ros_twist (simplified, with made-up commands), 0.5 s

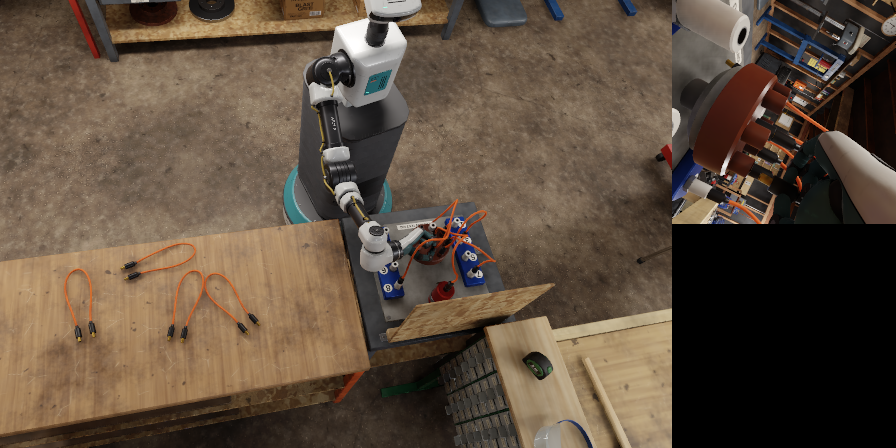R 684 -89 1010, 65 73 -21, -74 67 3, 2, tips 18 36 106, 18 60 107, 7 45 62, -10 43 56, -22 41 51. Base. Camera 1045 -763 2387, -37 28 -89, 43 90 10

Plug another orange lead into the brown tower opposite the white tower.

twist: {linear: {x: -0.001, y: 0.007, z: -0.009}, angular: {x: 0.02, y: 0.04, z: 0.01}}
gripper: {position: 0.000}
thumb: {thumb_x: 0.000, thumb_y: 0.000, thumb_z: 0.000}
index: {index_x: 0.000, index_y: 0.000, index_z: 0.000}
middle: {middle_x: 0.000, middle_y: 0.000, middle_z: 0.000}
ring: {ring_x: 0.000, ring_y: 0.000, ring_z: 0.000}
little: {little_x: 0.000, little_y: 0.000, little_z: 0.000}
cmd_vel: {linear: {x: 0.000, y: 0.000}, angular: {z: 0.000}}
